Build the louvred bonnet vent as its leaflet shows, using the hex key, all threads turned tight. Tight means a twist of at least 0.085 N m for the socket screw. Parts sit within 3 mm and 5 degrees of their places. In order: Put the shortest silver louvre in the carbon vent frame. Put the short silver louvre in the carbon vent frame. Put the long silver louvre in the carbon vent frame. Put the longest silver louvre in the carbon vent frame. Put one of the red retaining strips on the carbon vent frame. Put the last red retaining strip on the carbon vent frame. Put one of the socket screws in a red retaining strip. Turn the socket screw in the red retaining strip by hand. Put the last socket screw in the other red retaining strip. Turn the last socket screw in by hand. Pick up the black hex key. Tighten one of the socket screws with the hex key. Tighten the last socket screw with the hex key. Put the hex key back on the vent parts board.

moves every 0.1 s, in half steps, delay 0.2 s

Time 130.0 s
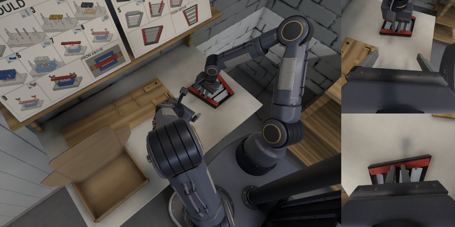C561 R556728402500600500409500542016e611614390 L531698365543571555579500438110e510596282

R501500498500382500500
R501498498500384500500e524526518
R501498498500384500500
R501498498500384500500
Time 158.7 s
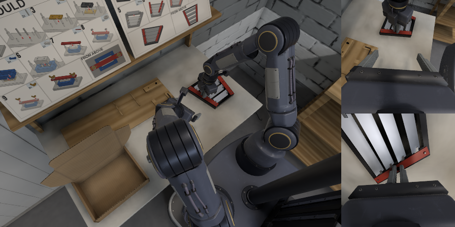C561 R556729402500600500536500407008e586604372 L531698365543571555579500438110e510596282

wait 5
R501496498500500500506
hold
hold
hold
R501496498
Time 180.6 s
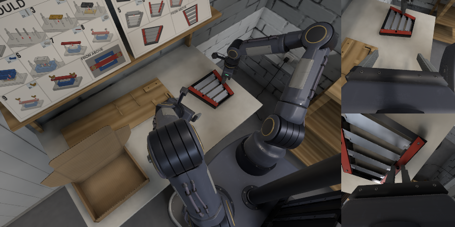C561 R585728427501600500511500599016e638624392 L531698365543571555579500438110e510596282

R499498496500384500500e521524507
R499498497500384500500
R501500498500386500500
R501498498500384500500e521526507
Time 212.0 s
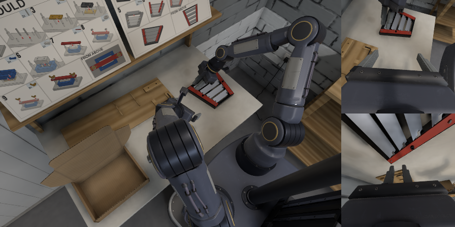C561 R535720407447582479535498406022e619620394 L531698365543571556579500438110e510596282

R404514454484474535500
R407514455485474533500
R423510460487478527500
R446508472489486520500
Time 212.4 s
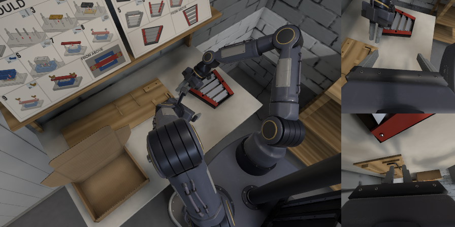C561 R514723397435563458553498415022e615642406 L531698365543571555579500438110e510596282

R471502484494492513500
R490500492
hold
hold
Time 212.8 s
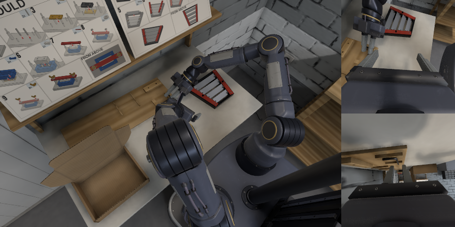C561 R507724394433554450560500420022e612651408 L531698365543571555579500438110e510596282

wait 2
R499502497
hold
R501500498
hold
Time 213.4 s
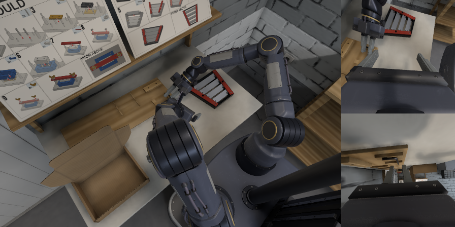C561 R507725393433554450559500420022e611652409 L531698365543571555579500438110e510596282

hold
R499502497
R499508497
R499516497502498501500
R499520497
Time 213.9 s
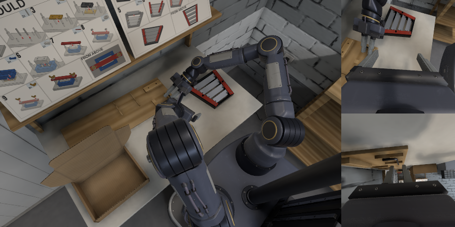C561 R507725393433554450559500420022e611652409 L531698365543571555579500438110e510596282

R499516497
R501510498
hold
R501500498
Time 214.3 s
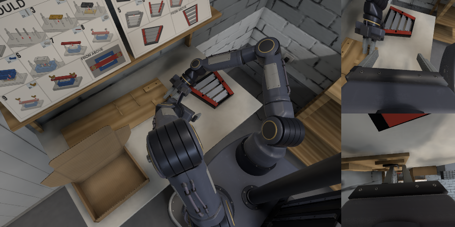C561 R506729393433554450560500420022e610655409 L531698365543571555579500438110e510596282

R501500498500500500478
hold
R501498498
hold
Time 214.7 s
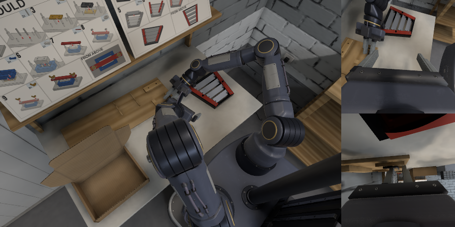C561 R506730393433554450560500420022e610655409 L531698365543571555579500438110e510596282

hold
hold
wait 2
R501494498
R501488498501500498500
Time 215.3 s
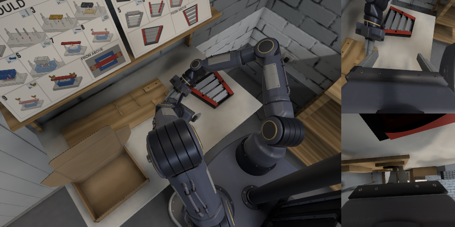C561 R506730393433554450560500420005e610655409 L531698365543571555579500438110e510596282

R503472497503500497500
R508460494507500492500e499454489
R525452489515496480500
R542448482526490466500
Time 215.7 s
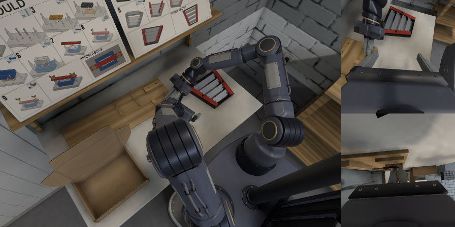C561 R508724393436559452560500420005e611649408 L531698365543571555579500438110e510596282

R551450479536474461500
R554456477540456462500
R549470484535436469500
R545480491530422478500
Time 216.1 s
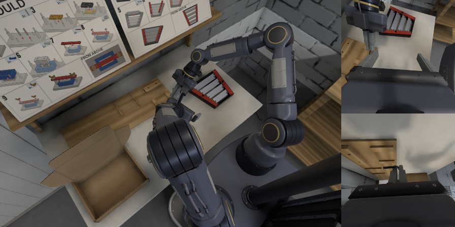C561 R517715389460581458574502432005e604625397 L531698365543571555579500438110e510596282

R540488500528412486500e465498493
R539494509528410492500e471506499
R537498514527410496500
R535498516527408500500 L501500496500500500460
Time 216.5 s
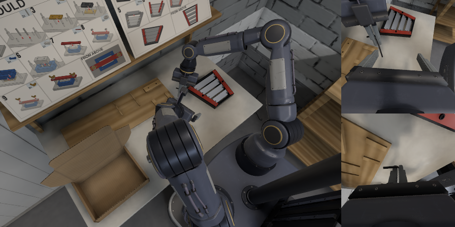C561 R527712390496594466600502495005e598622394 L531698365543571555579500438110e510596282

R534496519526410504500 L496508494503500499460
R532496519525410508500 L491520495503502497460
R527494519523410514500e530488497 L501532503506504496460
R525492519520410517500 L518540514509504492460
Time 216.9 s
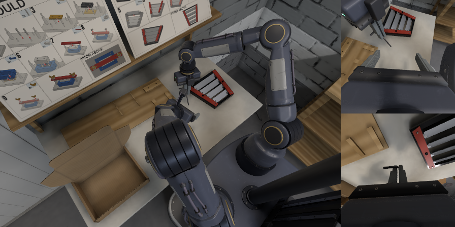C561 R533712394508598484586501551005e597619392 L530700365544570556578500438086e508598283

R526492517517410520500 L548540534511506491460
R525492514512412523500 L568532549511506491460
R525492514508410526500 L583528556511506491460
R523494512504412527500e574510505 L584526559511506491472
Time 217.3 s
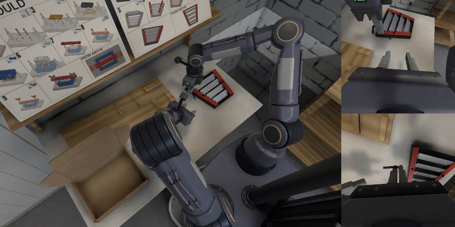C561 R538710398498600499537502593005e608616391 L538708372551563558576500435028e500607293

R523494507500410525500e576524512 L584528559511506491500
R523494507498410527500e576538518 L584528559510506489500e516558575
R522494503492412525500e567552526 L579526555509504490500
R525496502488410523500 L574528549511504493500
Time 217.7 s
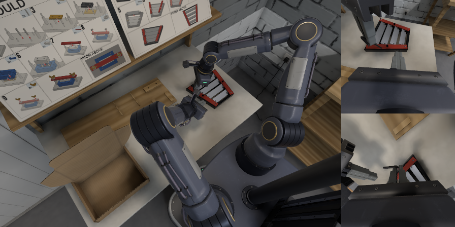C561 R543709401480597491465501594005e624620393 L558715386558554560572499431000e499619308

R528498503484408522500 L559530538509504492500
R529498501481410519500 L536532524506502496500
R532498500479408514500 L515526511
R532500500477412512500e479578537 L504516501
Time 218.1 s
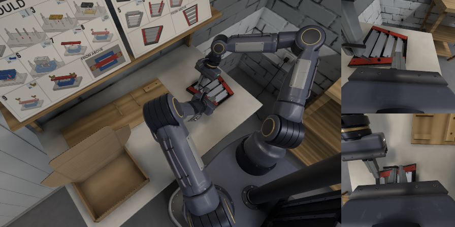C561 R549709402480591464415501552005e634634399 L568722394562549562571500429000e504629319

R530506499480424508500e471568532 L499508497
R525512500484442505500 L501502496
R515512499491464501500
R507512498496482501500
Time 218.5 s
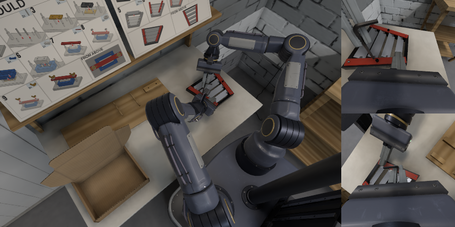C561 R555710402497584446400500505005e630648406 L568724394562549562571500429000e505631321

hold
hold
hold
hold
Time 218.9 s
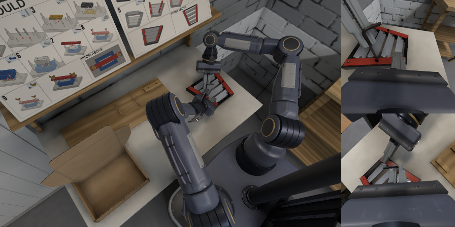C561 R555712402500584445400500500005e628650407 L569724394562549562571500429000e505631321

hold
R499498497
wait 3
R499500497 L499500497
R498502499 L499504497
R498502499 L499508497
R499502497 L499510497
R499504496 L499510497
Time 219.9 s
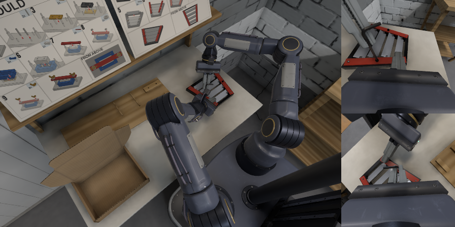C561 R555712403500584445400500500005e627650407 L568725394562549562571500429000e505632322

R499504496 L501510498
R501504498 L501510498
R501504498500504500500 L501510498
R501504496500524500500 L499506497
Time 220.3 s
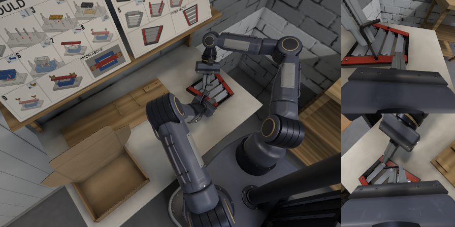C561 R555713403500584445400500500005e627651407 L568727394562549562571500429000e505634323

R501504496502546501500 L499508497500500500500
R501504496502556501500
R501504498500560500500e555484478
R501504498499560497500
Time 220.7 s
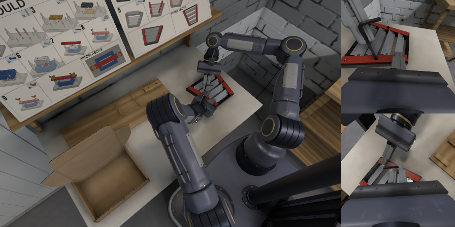C561 R555713403484584448404499527005e635648404 L568727394562547562571500429000e505635323

R501504496501560498500
R501504496501560498500
R501504496500560500500
R501504496500560500500e536464466
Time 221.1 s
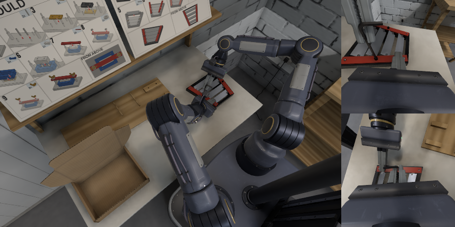C561 R555713403466584457420499561005e646642398 L568727394562547562571500429000e505635323

R501502496501558498500
R501502496499542497500
R501498496498526499500
R501498496498512499500
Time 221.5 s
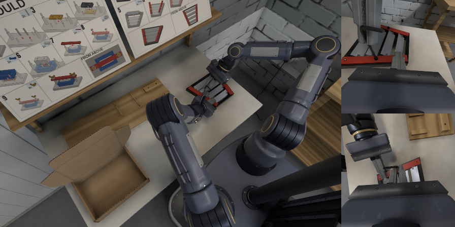C561 R555714402451584476454499589005e651634392 L568727394562547562571500429000e505635323

hold
hold
hold
hold
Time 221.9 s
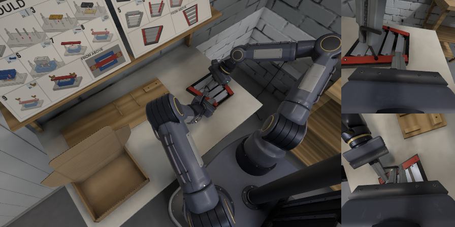C561 R555714402450584478459500591005e652632391 L568727394562547562571500429000e505635323

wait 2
R501498496501516498500
R501498496501534498500
R501498496500540500500
R501498496498540499500
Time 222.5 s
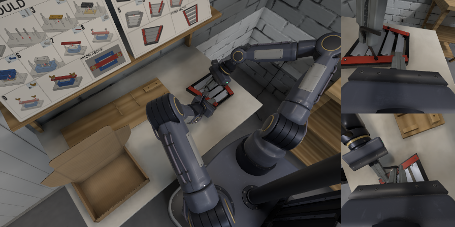C561 R555714402448584484470499595005e651628388 L568727394562547562571500429000e505635323

R501498496498540499500
R501498496498540499500
R503498497498530499500
R501498496499518497500
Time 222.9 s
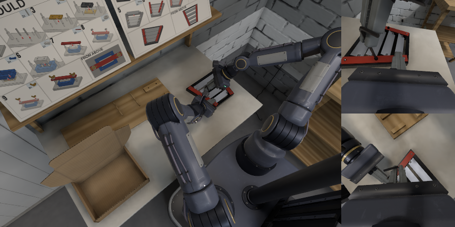C561 R555714402445583500499499600005e647618383 L568727394562547562571500429000e505635323

R501498496499510497500
hold
R501498496498500499500
hold
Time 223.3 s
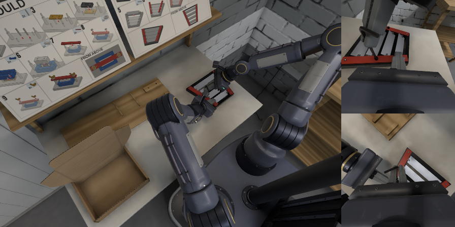C561 R555714402446584505507499600004e644614381 L568727394562547562571500429000e505635323

hold
hold
hold
R501498496500486500500
R501498496500474500500
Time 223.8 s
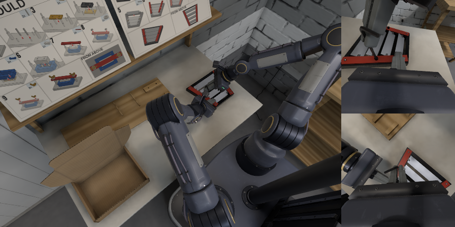C561 R555714402446584504507500600004e644614381 L568727394562547562571500429000e505635323

R501498498498478499500
R501496498498488499500
R499496496500492500500
R501494496500492500500
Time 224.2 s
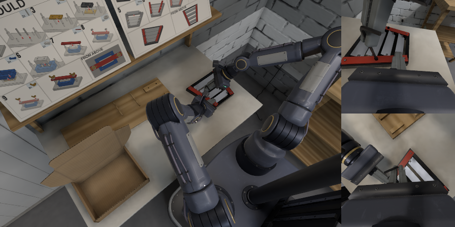C561 R555714402446584496493500600004e648620384 L568727394562547562571500429000e505635323

R501492496500496500500
R501490496500502500500
R499490497
R499492497
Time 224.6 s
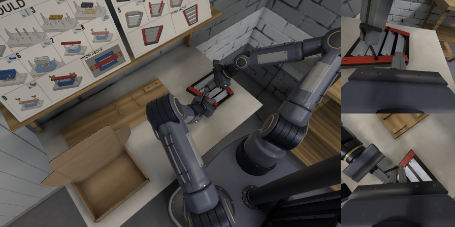C561 R555712402446584495491500600004e649620383 L568727394562547562571500429000e505635323

hold
R500496500
hold
hold
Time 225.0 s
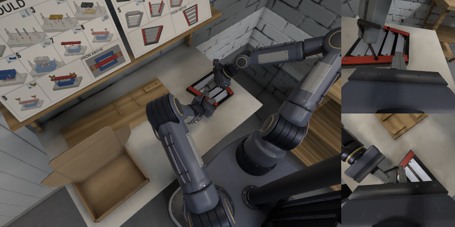C561 R555711402446584496491500600004e649619383 L568727394562547562571500429000e505635323

hold
R499498496500490500500
R499498496500476500500e516540522
R499498497500454500500
R498498499500436500500
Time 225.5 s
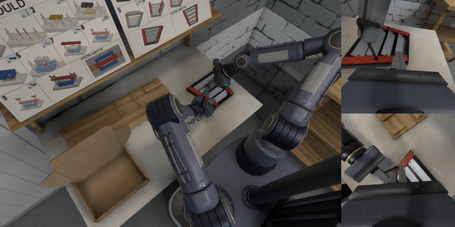C561 R555711402446584491483500599004e650623385 L568727394562547562571500429000e505635323

R496498499500424500500
R497500497500420500500
R501502496500420500500
R503502499500426500500
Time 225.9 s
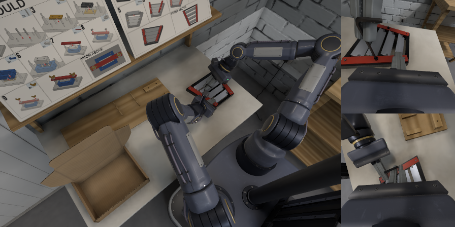C561 R555711402455584469442500582004e649639395 L568727394562547562571500429000e505635323

R503500499501444498500
R501500498501464498500
hold
R501498496500494500500
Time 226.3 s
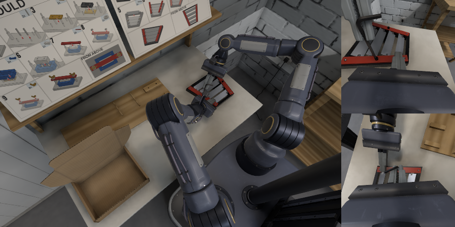C561 R555712403476584451410500544004e640646402 L568727394562547562571500429000e505635323

R501498498
hold
hold
hold
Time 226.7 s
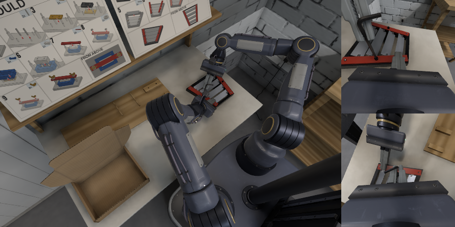C561 R555712402477584450409500542004e639646402 L568727394562547562571500429000e505635323

R501498496502502501500
R501500496
R499502497
hold
R501502498
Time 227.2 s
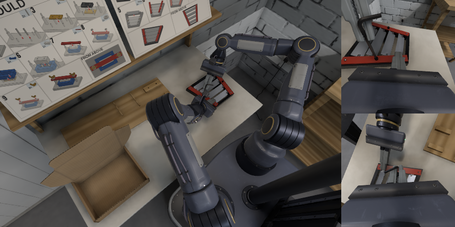C561 R555712402476584451410499543004e640646402 L568727394562547562571500429000e505635323

R501504498
R501504498
R499504497500502500500
R501502498500520500500
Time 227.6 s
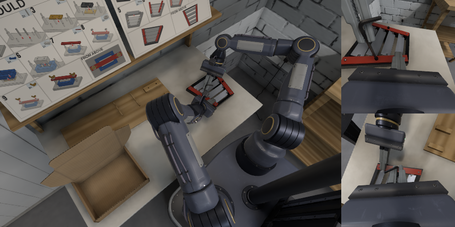C561 R555713402476584451410500543004e640646402 L568727394562547562571500429000e505635323

R501502498502538501500e533490483
R501498496502546501500
R501498498500546500500
R499498497500546500500
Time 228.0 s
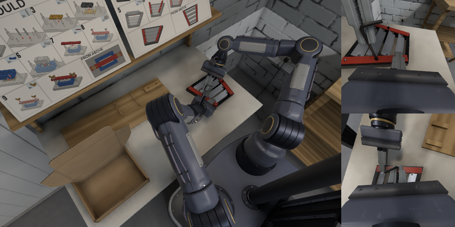C561 R555714402468584456419499558004e646644399 L568727394562547562571500429000e505635323

R499498497500546500500
R501498498500548500500
R501498498500546500500
R501498498501534498500
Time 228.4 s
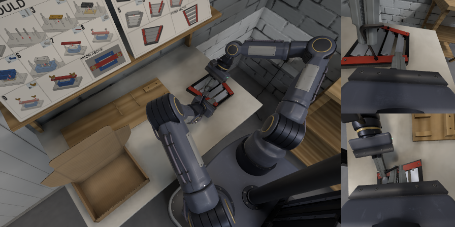C561 R555714402455584469443500582004e651637393 L568727394562547562571500429000e505635323

R503498499501520498500
R503498499501508498500
hold
hold
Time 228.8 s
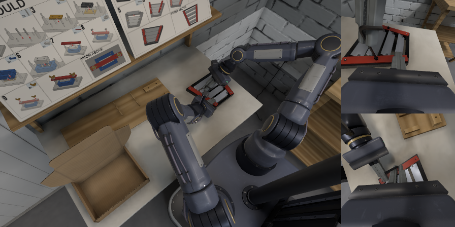C561 R555714402449584480462499592004e652632390 L568727394562547562571500429000e505635323

hold
hold
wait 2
R503498499501522498500
R503498499501544498500
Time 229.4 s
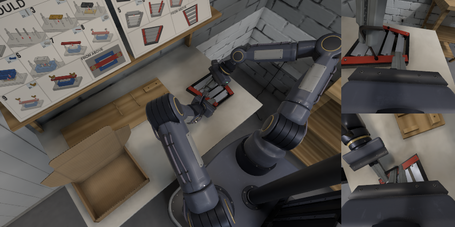C561 R555714402449584480462499593004e652632390 L568727394562547562571500429000e505635323

R503496497501554498500
R503498497501552498500
R501498496499538496500
R503498497499524497500
